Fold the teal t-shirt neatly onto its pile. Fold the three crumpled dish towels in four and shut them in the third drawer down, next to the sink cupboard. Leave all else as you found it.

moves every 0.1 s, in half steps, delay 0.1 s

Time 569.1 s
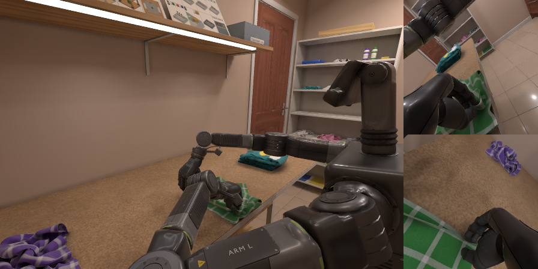C514 R492611441510599508426513434019t515530624i521564625m504564625r488564621l473566609e580562450 L531609407520595523437531429000t515455622i521443625m504447623r488448622l472447609e486577306

R495502490493500509500t500493500i500507500m500507500r500507500l500507500
R495502490491500508500t500498500i500502500m500502500r500502500l500502500
R489500488491500510500t500495500i500505500m500505500r500505500l500504500
R485498485491500510500t500498500i500502500m500502500r500502500
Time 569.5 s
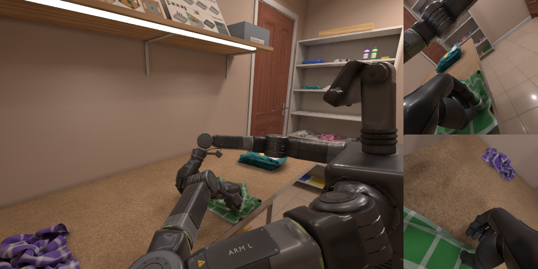C514 R490611439504600504425506434029t515525624i521569625m504569625r487569621l473571610e581564451 L531609407520595523437531429000t515455622i521443625m504447623r488448622l472447609e486577306

R485500481493500510500t500497500i500503500m500503500r500503500l500503500
R485500481493500510500t500498500i500502500
R484498483491500508500e492504485
R485496485491500508500e491500487
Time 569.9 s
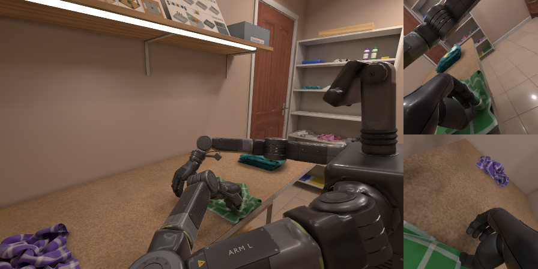C514 R486612435496600497425495434036t515522624i521572626m504572625r487573622l473575610e581567450 L531609407520595523437531429000t515455622i521443625m504447623r488448622l472447609e486577306

R496474493e499488498
R508454502e506472508
R516446511e512466516
R521456514e515476519
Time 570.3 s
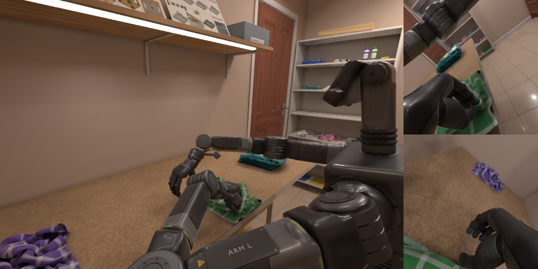C514 R484607433493599493426490434037t515521624i521573626m504573625r487573622l473575610e580564450 L531609407520595523437531429000t515455622i521443625m504447623r488448622l472447609e486577306

R530464519500502500500e523488529
R539470524
R555474534501502498500
R568476540501502498500
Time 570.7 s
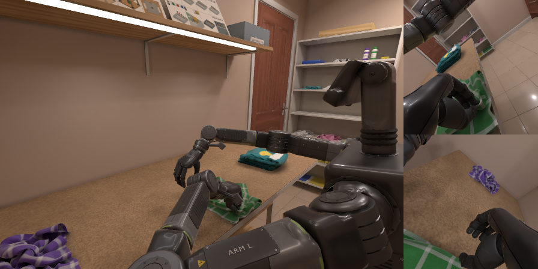C514 R489599438492600494425490435037t515521624i521573626m504573625r487573622l473575610e586560457 L531609407520595523437531429000t515455622i521443625m504447623r488448622l472447609e486577306

R577478545502502499500
R584482547503502497500i500499500
R586488548501502496500e580492548
R585494543501504498500
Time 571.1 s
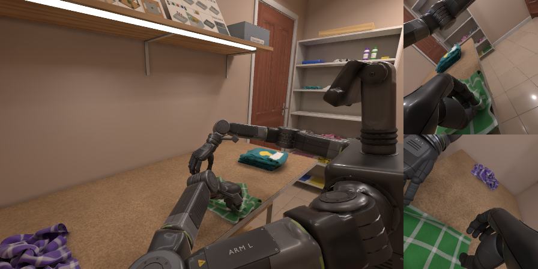C514 R505595447494600496424492436037t515521624i521573626m504573625r487573622l473575610e601559469 L531609407520595523437531429000t515455622i521443625m504447623r488448622l472447609e486577306

R588500542
R589506538499502498500r500499500
R586510535499502498500
R581512529501502498500e577504520
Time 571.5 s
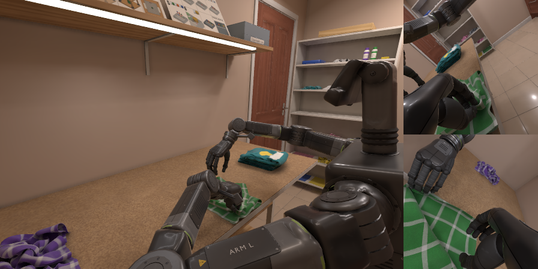C514 R524595457494600496422493438036t515521624i521572626m504573625r487573622l473575610e620560478 L531609407520595523437531429000t515455622i521443625m504447623r488448622l472447609e487577305

R572514523
R562514516501502498500
R551518512 L502498499
R541520508
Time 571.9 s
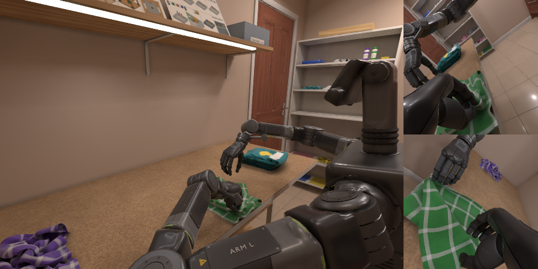C514 R540598462495600497421494439036t515521624i521572626m504573625r487572621l473575610e636561482 L531609407520595523437531429000t515455622i521443625m504447623r488448622l472447609e487577305

R532530503
R525538501
R515526498
hold
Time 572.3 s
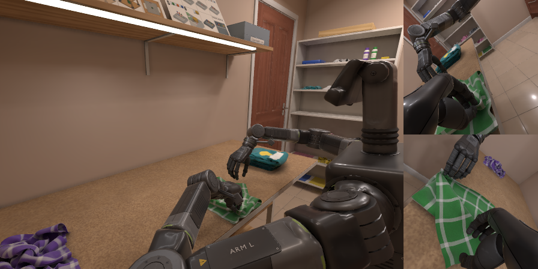C514 R547605463496600497421495439036t515521624i521572626m504573625r487572621l473575610e643565482 L532609407520595523437531428000t515455622i521443625m504447623r488448622l472447609e487577305

hold
hold
hold
R500500500
hold
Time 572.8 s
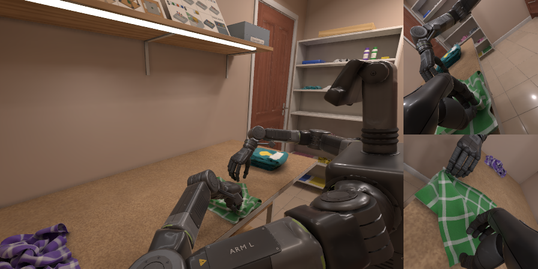C514 R547606463496600497421495439036t515521624i521572626m504573625r487572621l473575610e644565482 L532609407520595523437531429000t515455622i521443625m504447623r488448622l472447609e487577305

hold
hold
R502508501r500501500
R506518502501500498500i500501500
R507526504501498498500
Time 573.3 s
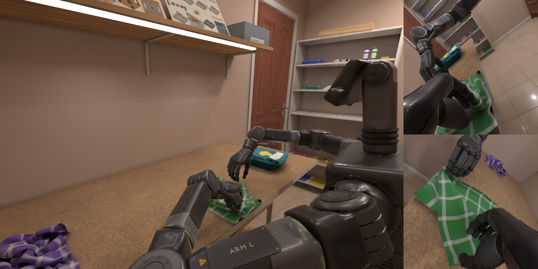C514 R547607463496600497421495439036t515521624i521572626m504573625r487573621l473575610e644566482 L532609407520595523437531429000t515455622i521443625m504447623r488448622l472447609e487577305

R507530504t500499500i500501500m500501500r500501500l500501500e502506501
R505528504502498499500
R505522504
hold
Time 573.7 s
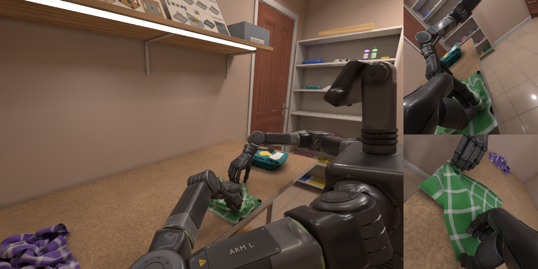C514 R548614464497600498422496438038t515520624i521573626m504573625r487574622l473576610e644567482 L532609407520595523437531428000t515455622i521443625m504447623r488448622l472447609e486577306

R502504499
R502504499
Rt501499501
hold
Rt501501501i500498500m500498500r500498500l500499500
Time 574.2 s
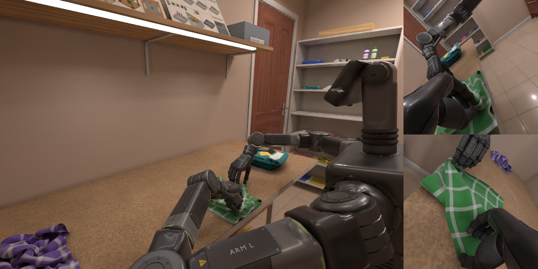C514 R549615464497600498422497438037t515521624i521573626m504574625r487574622l473576610e644568482 L532609407520595523437531429000t515455622i521443625m504447623r488448622l472447609e486577306

Rt501502500i500497500r500493500l500493500
Rt501508499i500495499m500497499
Rt500501500i500499500m500499500r500497500l500499500
Rt501506499i500497500m500499500r500497500l500498500
Rt500501500i500499500m500499500r500502500l500501500
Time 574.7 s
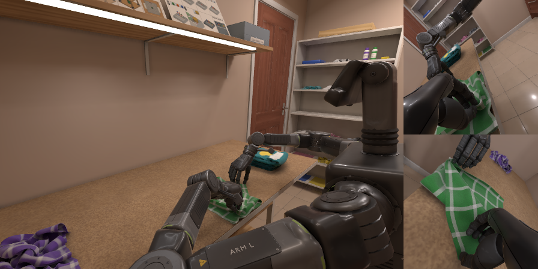C514 R549615465498600499422497438032t515523624i521570625m504571625r487568622l473571610e644568482 L532609407520595523437531429000t515455622i521443625m504447623r488448622l472447609e486577306

Rt500504500i500498500r500498500l500497500
Rt501511498i500496499m500497499r500498500l500497500
Rt500504500i500498500m500496500r500499500l500499500
Rt501503500i500499500m500499500r500497500l500497500
Rt500497501i500501501m500500501r500501500l500501500
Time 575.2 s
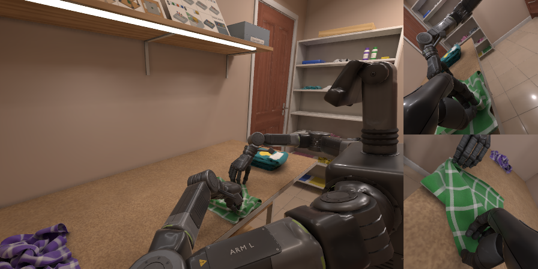C514 R549615465498600499422497438024t515528624i521565625m504568625r487566622l473568610e644568482 L532609407520595523437531429000t515455622i521443625m504447623r488448622l472447609e486577306

Rt500501500i500499500r500498500l500498500
Rt501507499i500496499m500498500r500497500l500497500
Rt500503500i500498500m500496500r500499500l500499500
Rt500505499i500498499m500498499r500497500l500497500
Rt501511497i500495499m500497499r500497500
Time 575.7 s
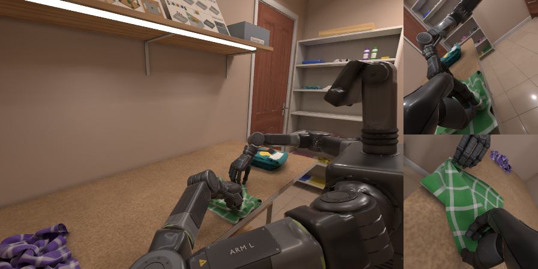C514 R549615465497600499422497438020t515529624i521563625m504566625r487563622l473565610e644568482 L532609407520595523437531429000t515455622i521443625m504447623r488448622l472447609e486577306

Rt501516496i500492498m500496499l500497500
Rm500497499
Ri500495499m500497499r500498500l500498500
Rt501504499i500496500m500497500r500497500l500497500
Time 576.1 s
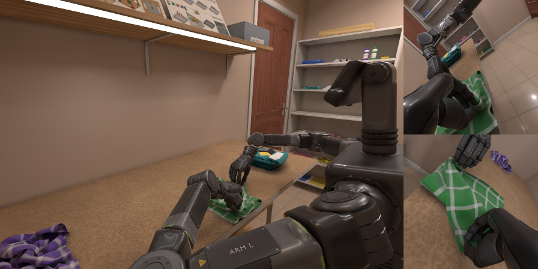C514 R549615465497600498422497438004t516541621i521557623m504563624r487560622l473562610e644568482 L531609407520595523437531428000t515455622i521443625m504447623r488448622l472447609e486577306

Rm500497500
Rt501504499i500496499m500497500r500497500l500497500
Rt500505499i500495499m500497500r500497500l500497500
hold
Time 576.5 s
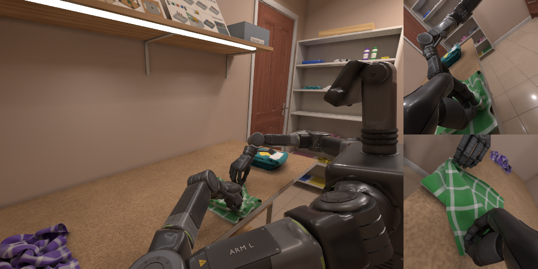C514 R549615464497600498422497438000t516544621i521555624m504559624r487557622l473559610e644568482 L532609407520595523437531429000t515455622i521443625m504447623r488448622l472447609e486577306

Rt501505498i499494498m500498500r500498500l500498499
Rt501506498i499494498m500497500r500498500l500498499
Ri499493498r500498500l500498500
Rt501506498
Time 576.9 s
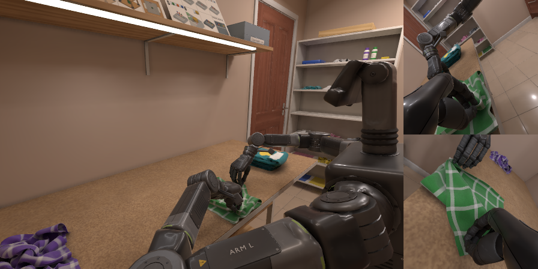C514 R549615464497600498422497438000t516545621i521555624m504555624r487554622l473555609e644568482 L532609407520595523437531429000t515455622i521443625m504447623r488448622l472447609e486577306

Rt501507497m500499499r500498500l500498500
Ri500492497m500499499
hold
Rm500499500
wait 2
R502498499t501504499i499494498
R501494498501500498500t501503499i499495498m500501500
R501490498t501500500i500497499m500502501r500502500l500502500
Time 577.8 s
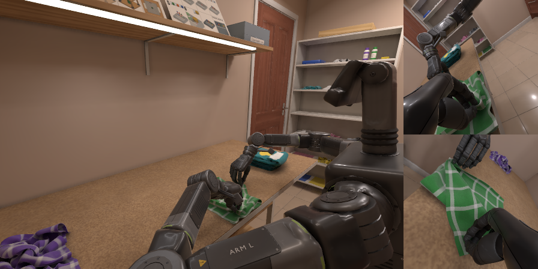C514 R549615464497600498422497438000t515545621i521554625m504554623r487551622l473553609e644568482 L532609407520595523437531429000t515455622i521443625m504447623r488448622l472447609e486577306

R501488498502500499500t500494502i500502500m500504501r500506500l500506500
R499490498502500499500t500489503i500507501m500506502r500508500
Ri500506500m500504501r500507500l500507500
R499498498501500498500t500490501i500507500m500506500r500508500l500508500
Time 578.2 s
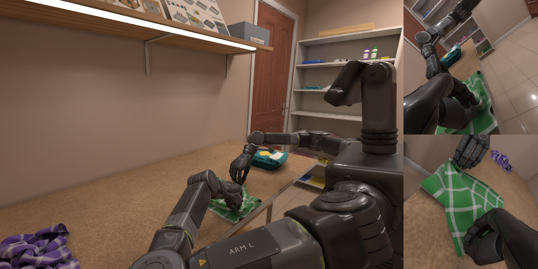C514 R549613464499600499422498438003t515539623i521557625m504558625r487557622l473558609e643567482 L532609407520595523437531429000t515455622i521443625m504447623r488448622l472447609e486577306

R497498495t500497500i500502500m500502500r500503500l500504500
Rt500494500i500506500m500506500r500506500l500507500
R499498496502500499500t500497500i500503500m500503500r500503500l500503500
R499498496t500493500i500507500m500506500r500506500l500506500
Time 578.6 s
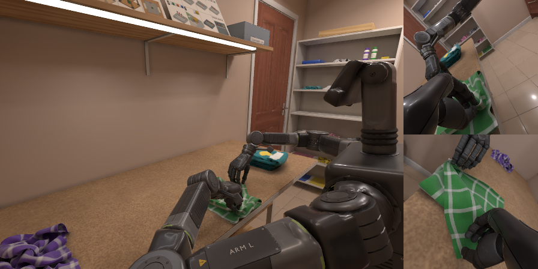C514 R548613464500600499422499438017t515531624i521563625m504563625r487564622l473566609e642567482 L532609407520595523437531429000t515455622i521443625m504447623r488448622l472447609e486577306

R499498498t500497500i500502500m500502500r500502500l500502500
R499498498t500494500i500506500m500506500r500506500l500506500
R499498498501500498500t500497500i500502500m500503500r500503500l500503500
R499498496t500493500i500506500m500507500r500506500l500506500
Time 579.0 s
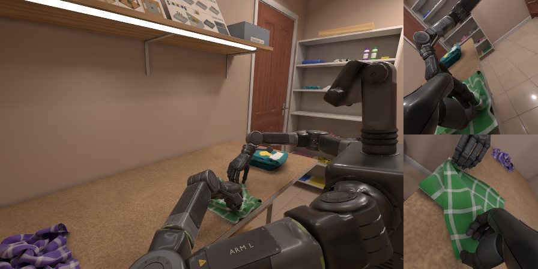C514 R547613463500600500422501438027t515526624i521568625m504568625r487568622l473570609e641566482 L532609407520595523437531429000t515455622i521443625m504447623r488448622l472447609e486577306

R499498498t500495500
R499502498502500501500m500503500
R501506498
R503508497r500501500l500501500
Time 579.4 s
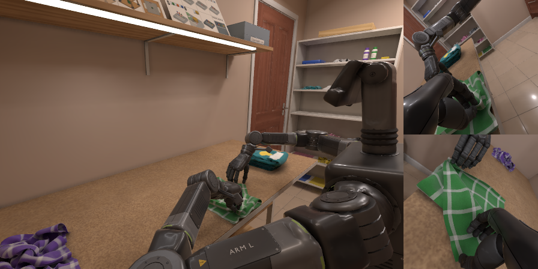C514 R547614463501600501422502438041t515519624i521574625m504575625r487575622l473577609e640566482 L532609407520595523437531429000t515455622i521443625m504447623r488448622l472447609e486577306

R502508499
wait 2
R502504501i500501501
hold
Rt500502500i500499500m500498500r500498500l500498500
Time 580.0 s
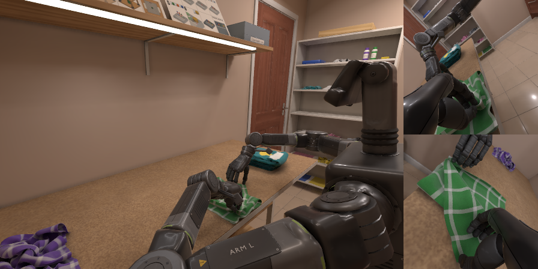C514 R547615463501600501422501438041t515518624i521574625m504575625r487576622l473578609e640567482 L532609407520595523437531429000t515455622i521443625m504447623r488448622l472447609e486577306

Rt501506500i500498500m500499500r500494500l500494500
Rt501513498i500494499m500497499
Rt501517496i500491498m500496499r500496500l500496500
Rt501513497i500491499m500495500r500497500l500497500
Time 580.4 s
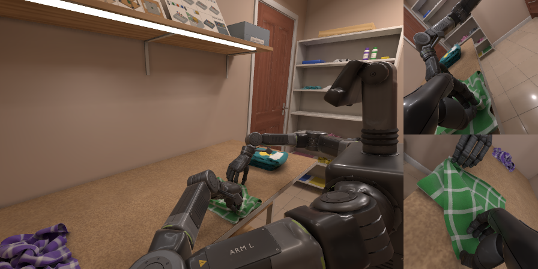C514 R546615463501600501422501438029t516528623i521572625m504573624r487570622l473572609e640567482 L531609407520595523437531428000t515455622i521443625m504447623r488448622l472447609e486577306

Rt500508498i500493499m500496500r500496500l500496500
R506502502i500495500m500496500r500496500l500496500
Rt500503500i500495500m500496500r500496500l500496500
Rt499487504i500505502m500500502r500502500l500502500
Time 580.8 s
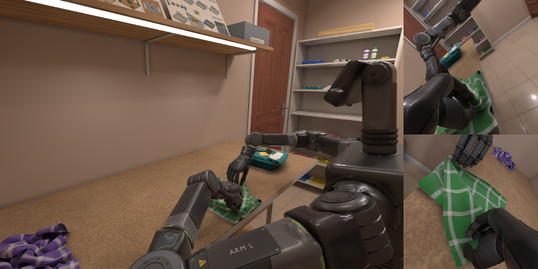C514 R547615463501600501422501438012t516538621i521564624m504567624r487566622l473568609e640567482 L531609407520595523437531429000t515455622i521443625m504447623r488448622l472447609e486577306

Rt499489503i500503501m500500501r500501500l500501500
Rt499492503i500503501m500499501
R504504501t500500501i500499501r500497500l500497500
Rt500502500r500495500l500495500
